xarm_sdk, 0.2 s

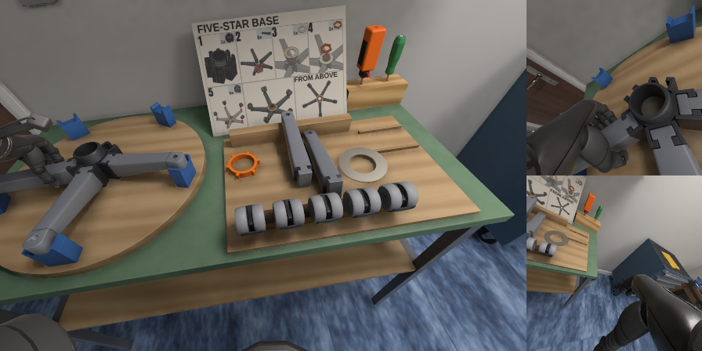R 326 -359 256, 1 0 -100, 100 0 1, 96, tips 15 -12 123, 21 106 124, 4 106 125, -13 107 122, -28 104 102. L 309 654 61, -4 4 -100, -68 -73 0, 51, tips 15 -13 124, 21 -80 126, 4 -79 125, -13 -80 122, -27 -81 109. Base. Head 22 39. Camera 159 33 430, 60 29 -74, 36 -93 -7
right.set_servo_cartesian([326.0, -359.1, 255.7, 179.7, 0.0, 89.9])
right.set_gripper_position(850)
right.move_thumb(14.9, -12.0, 123.1)
right.move_index(21.1, 105.7, 124.2)
right.move_middle(3.9, 106.3, 125.3)
right.move_ring(-12.5, 106.7, 121.6)
right.move_little(-28.2, 104.4, 102.2)
left.set_servo_cartesian([309.0, 654.1, 61.2, -180.0, 3.1, -42.9])
left.set_gripper_position(450)
left.move_thumb(15.4, -13.3, 124.4)
left.move_index(20.5, -79.5, 125.8)
left.move_middle(3.7, -78.8, 125.3)
left.move_ring(-12.6, -79.9, 121.8)
left.move_little(-27.1, -81.0, 109.2)
base.move(0.0, 0.0, 0.0)
head.move(21.8, 38.7)

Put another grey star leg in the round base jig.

right.set_servo_cartesian([325.9, -359.2, 255.7, 179.7, 0.0, 89.9])
left.set_servo_cartesian([309.4, 654.0, 64.9, -180.0, 3.1, -42.9])
left.set_gripper_position(447)
left.move_thumb(15.0, -14.1, 124.5)
left.move_index(20.5, -79.9, 125.8)
left.move_middle(3.7, -78.9, 125.2)
left.move_ring(-12.6, -80.3, 121.8)
left.move_little(-27.1, -81.8, 109.2)
base.move(0.1, 0.0, 0.0)
